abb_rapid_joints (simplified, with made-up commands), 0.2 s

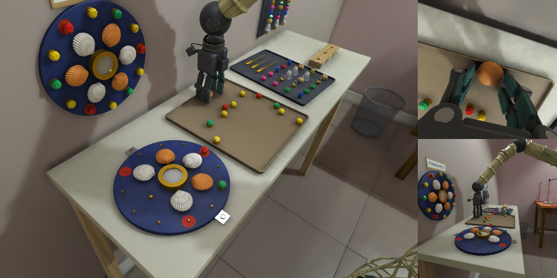R joints 122 15 10 82 -25 -42 30, 862 -297 27, 0 0 -100, -31 -95 0, 58. Torso joints 626. Base. Camera 630 418 523, 21 -70 -69, -93 -35 6
MoveAbsJ [121.7,15.3,10.3,82.5,-25.0,-42.3,29.6], v10, fine, tool0;
g_MoveTo 58.2;
Set_torso [626.5];
Set_base [0.0,0.0,0.0];

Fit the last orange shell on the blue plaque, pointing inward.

MoveAbsJ [121.7,15.2,10.2,82.5,-25.1,-41.7,29.7], v10, fine, tool0;
g_MoveTo 18.2;
